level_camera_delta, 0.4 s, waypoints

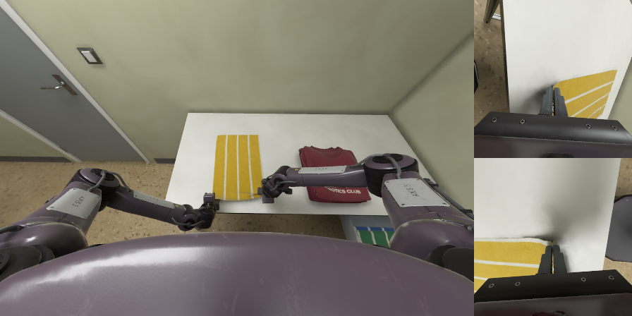R 143 803 290, 0 97 24, 1 24 -97, 3. L -127 808 265, -1 78 62, -1 -62 78, 2. Base. Head 0 57. Camera 1638, 0 84 54, 100 0 0

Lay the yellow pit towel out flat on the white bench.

R499507498491500500502 L500502498499500500498 B500500500
